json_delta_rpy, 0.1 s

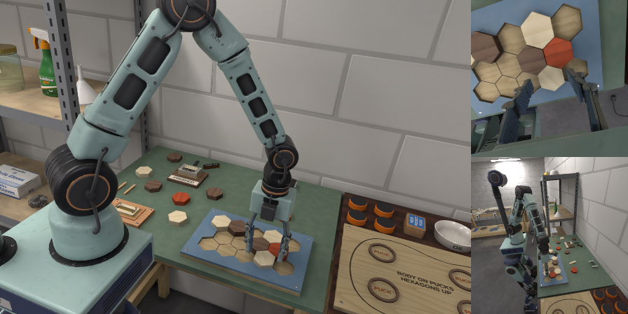R 285 -312 45, 0 0 -100, 1 -100 0, 71. Base. Camera -383 -426 657, 84 27 -47, 35 -93 8

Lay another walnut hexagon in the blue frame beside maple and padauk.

{"arm": {"position": {"x": 12.3, "y": 12.5, "z": 9.0}, "rotation": {"roll": 0.0, "pitch": 0.0, "yaw": 1.9}, "grip": 0.54}}
